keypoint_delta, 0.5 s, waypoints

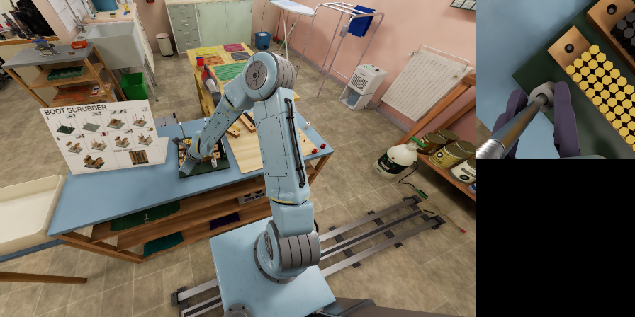R -229 606 450, -52 84 15, 27 0 96, 29. Base. Head -19 52. Camera 665, 0 78 62, 100 0 0

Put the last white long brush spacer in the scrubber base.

R503384502501501500501500500 B500500500
